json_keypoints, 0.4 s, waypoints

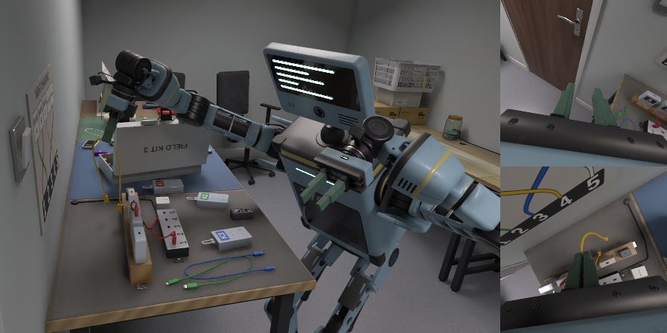R 665 -369 285, 33 -10 -94, -60 -79 -13, 3. L 527 236 311, 87 -1 -50, -1 -100 0, 30. Base. Camera 1111 636 630, -66 -66 -35, -73 68 9
{"right": {"points": [625.2, -356.9, 397.6, 672.1, -360.5, 286.6, 658.6, -378.4, 283.7]}, "left": {"points": [422.7, 237.5, 370.3, 526.6, 211.1, 310.9, 527.2, 261.4, 310.8]}, "base": [0.0, 0.0, 0.000]}

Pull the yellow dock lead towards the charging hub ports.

{"right": {"points": [611.6, -341.1, 457.0, 670.0, -355.7, 352.7, 658.2, -371.6, 350.2]}}
